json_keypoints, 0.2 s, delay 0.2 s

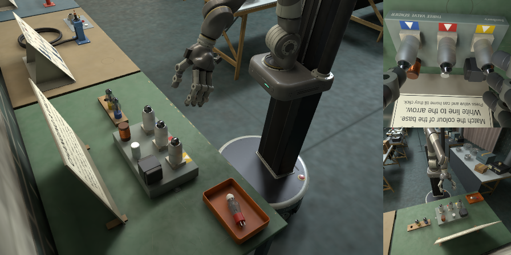R 567 151 264, 44 10 -90, -19 98 1, 104, tips 0 -65 176, 30 63 178, 0 63 178, -30 63 178. Base. Camera 875 965 880, -28 -68 -67, -93 37 1
{"arm": {"points": [514.7, 139.6, 371.7, 578.9, 90.3, 263.6, 554.9, 211.9, 265.0], "thumb": [0.0, -64.8, 175.7], "index": [30.3, 62.8, 178.2], "middle": [0.0, 62.5, 178.2], "ring": [-30.3, 62.7, 178.5]}, "base": [0.0, 0.0, 0.000]}

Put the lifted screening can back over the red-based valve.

{"done": true}
